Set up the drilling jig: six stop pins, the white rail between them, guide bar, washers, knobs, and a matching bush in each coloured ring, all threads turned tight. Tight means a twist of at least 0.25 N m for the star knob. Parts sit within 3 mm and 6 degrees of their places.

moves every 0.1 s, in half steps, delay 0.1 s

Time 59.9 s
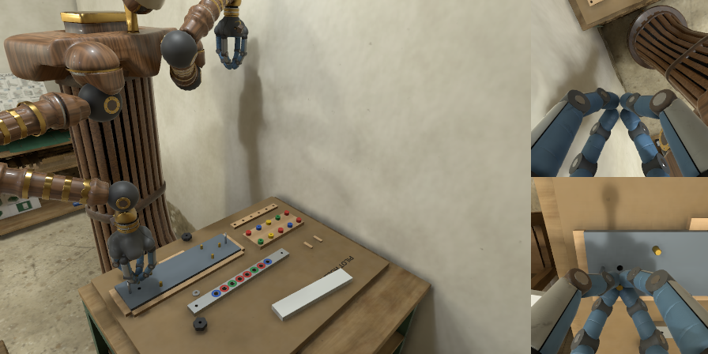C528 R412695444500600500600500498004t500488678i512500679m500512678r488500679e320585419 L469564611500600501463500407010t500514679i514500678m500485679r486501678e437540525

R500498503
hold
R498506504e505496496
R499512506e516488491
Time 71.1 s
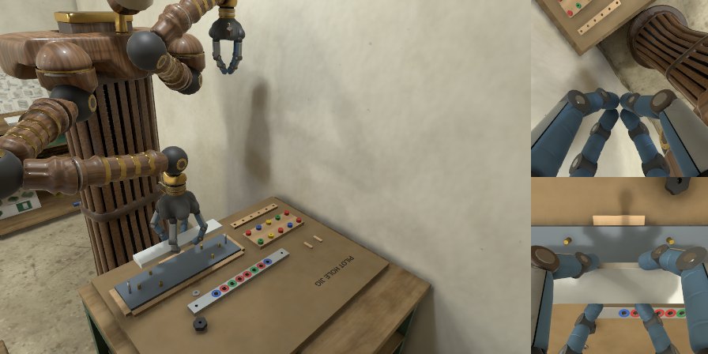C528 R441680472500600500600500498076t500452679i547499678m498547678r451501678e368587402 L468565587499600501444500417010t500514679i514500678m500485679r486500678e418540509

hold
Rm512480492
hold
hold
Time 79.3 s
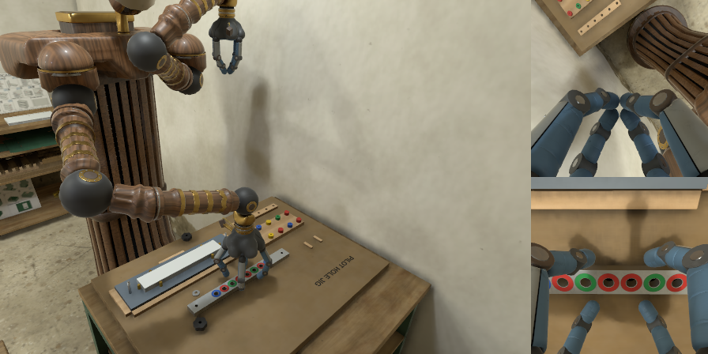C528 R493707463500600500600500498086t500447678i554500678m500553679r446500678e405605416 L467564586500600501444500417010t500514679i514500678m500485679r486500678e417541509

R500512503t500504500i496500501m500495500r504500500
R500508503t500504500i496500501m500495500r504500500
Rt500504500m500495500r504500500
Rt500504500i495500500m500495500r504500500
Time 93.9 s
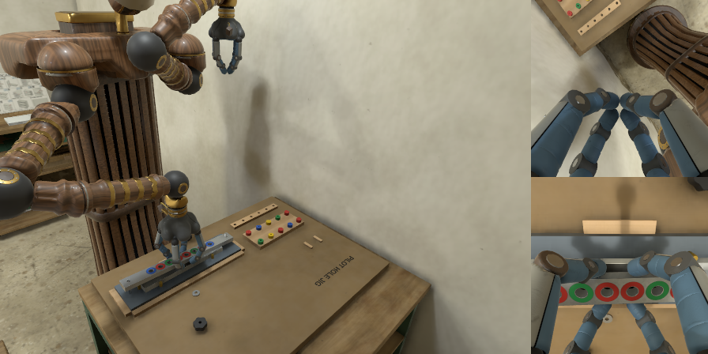C528 R440700472500600500600500499053t500463678i533495677m493536677r464507677e368599404 L467564586500600501444500417010t500514679i514500678m500485679r486500678e418541509

Rt500497500i503501500m501503500r497499500
R500500503t500493500i510503501m503508501r492497501
Rt500491501i511504502m505508501r493496501
Rt500494501r494496501
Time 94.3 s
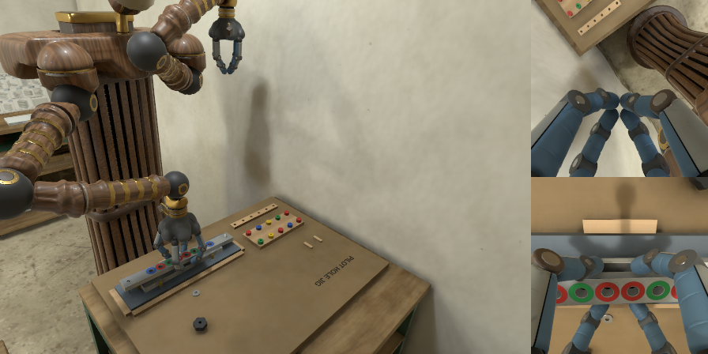C528 R440700472500600500600500499067t500455678i542497677m496542678r457504678e368600404 L467564586500600501444500417010t500514679i514500678m500485679r486500678e418541509

Rt500498501i504502501m504504501r496497501
R500498503i502501501m503503501r497498501
Rt500501500i502501501r498498501
R500496503498500501500
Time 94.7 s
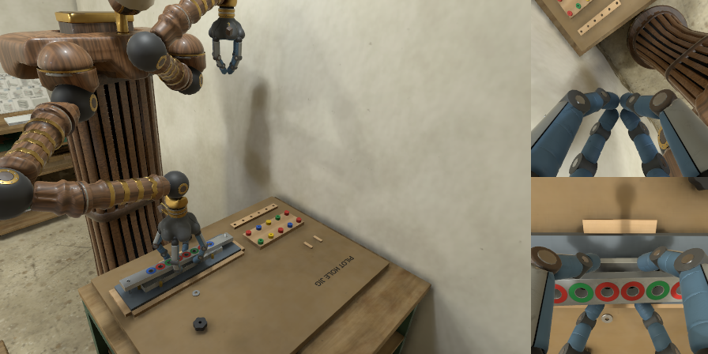C528 R440700472500600500600500499073t500453679i545499679m500546679r454501679e368600404 L467564586500600501444500417010t500514679i514500678m500485679r486500678e418541509

R501494504497500502500
R502490503495500504500
R502490503496500505500
R501492504498500504500
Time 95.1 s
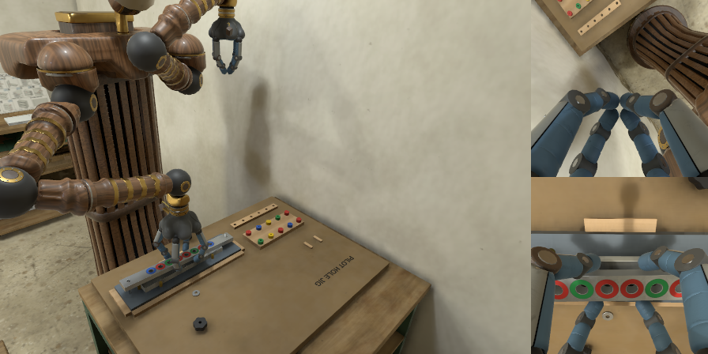C528 R441698472498600498600502499073t500454679i546500679m501546679r454500679e372598404 L467564586500600501444500417010t500514679i514500678m500485679r486500678e418541509

hold
hold
hold
hold
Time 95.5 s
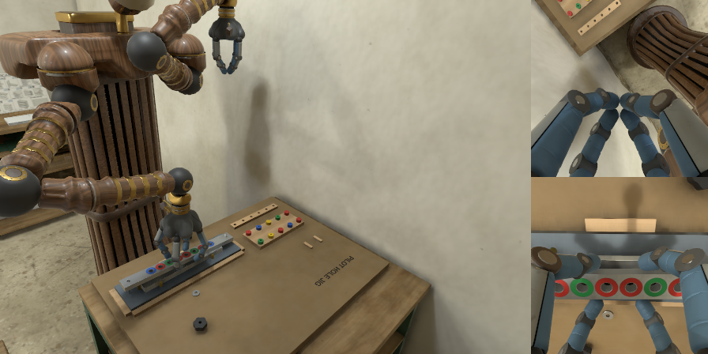C528 R441698472497600497600503499073t500454679i546500679m501546679r454500679e372598404 L467564586500600501444500417010t500514679i514500678m500485679r486500678e418541509

Rt500503500i497500500m499497500r503500500
R500498503t500505500i495500500m499495500r506500500
Rt500505500i495500500m500495500
Rt500505500i495500500m500495500r506500500
Rt500505500i495500500m500495500r502500500
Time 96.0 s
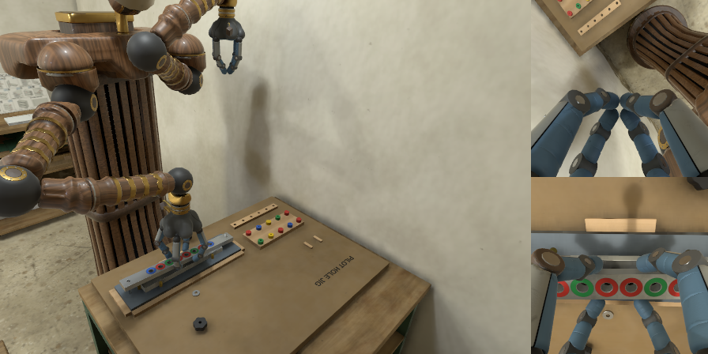C528 R441698472497600497600503499065t500458679i542500679m500543679r458500679e372598404 L467564586500600501444500417010t500514679i514500678m500485679r486500678e418541509

Rt500502500i495500500m500494500
Ri499500499m500498499r502500499
Rt500505498i493501497m501492497r510500497
Rt500511496i487501495m501486494r516500494
Rt500514494i482501493m501481492r520499492
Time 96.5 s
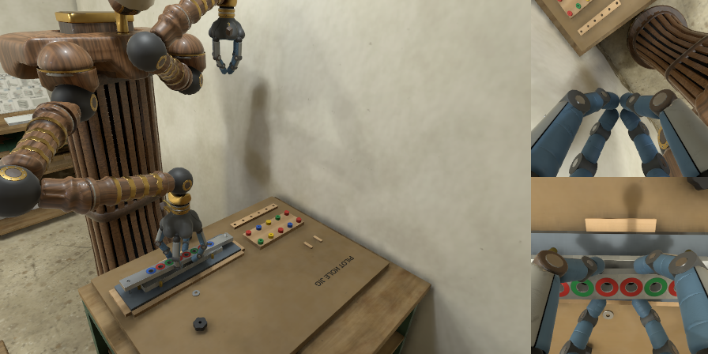C528 R441698472497600497600503499060t500461679i539499679m499540679r460500679e372598404 L467564586500600501444500417010t500514679i514500678m500485679r486500678e418541509

Rr517498493
Ri485503494m503484494r516496494
Rm505485494r516495494
Ri487504494
Rr516494493
hold
Ri487505494m506485494r515493493
hold
Rr515492494
R500494503
R500492503i487506495m507486494r515491494
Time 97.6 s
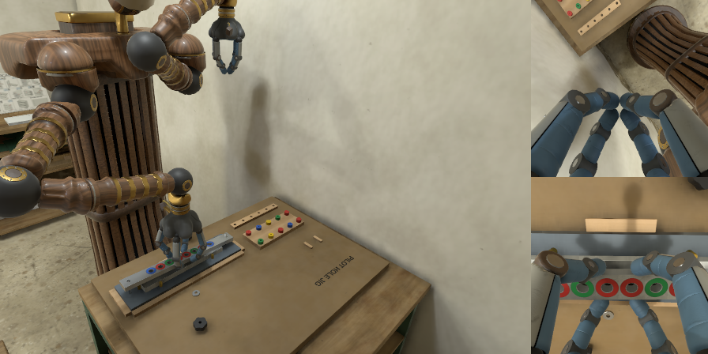C528 R441698472497600497600503499054t500463678i535498678m497537678r463502678e372598404 L467564586500600501444500417010t500514679i514500678m500485679r486500678e418541509

R499490506
R499490506
Ri487507494m508486494r516490493
hold
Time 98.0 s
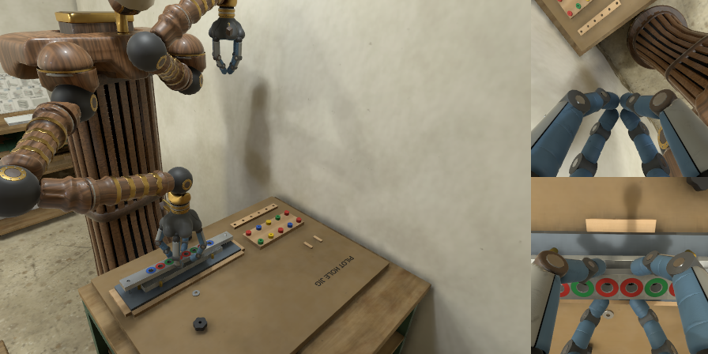C528 R441697472497600497600503499054t500463678i535498678m498537678r463502678e372598404 L467564586500600501444500417010t500514679i514500678m500485679r486500678e418541509

hold
Ri487508494r516489493
R501494504
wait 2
R501496504i487509495m510486494
R501498504
R501500504500500497500
hold
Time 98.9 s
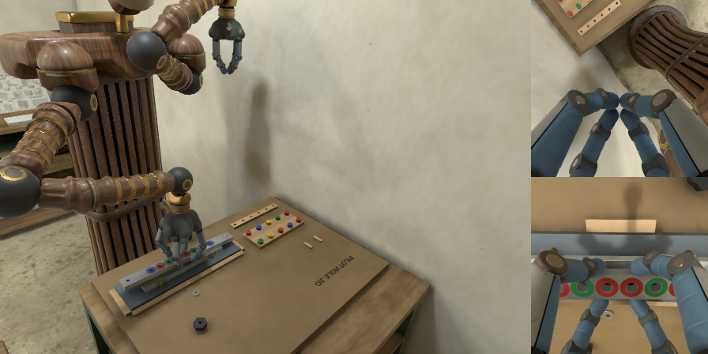C528 R441698472498600497600502499054t500462678i536498678m498536678r463501678e372598404 L467564586500600501444500417010t500514679i514500678m500485679r486500678e418541509

hold
R500496503
R500496503i486510494m511486494
hold
hold
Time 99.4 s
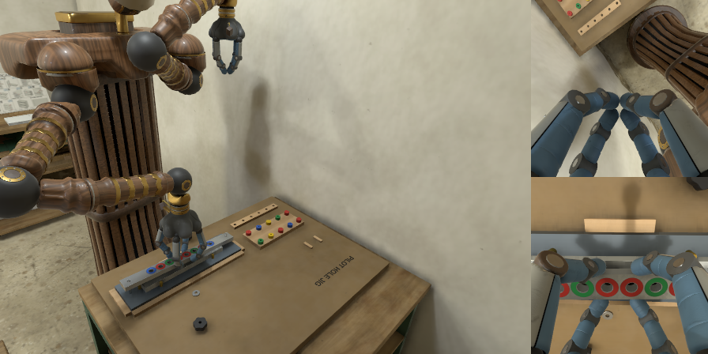C528 R441698472498600497600502499054t500462678i536498678m498537678r463502678e372598404 L467564586500600501444500417010t500514679i514500678m500485679r486500678e418541509

hold
R498494501
hold
R500496503502500499500t499512495i486511494m511486494
R498498504
R498500504
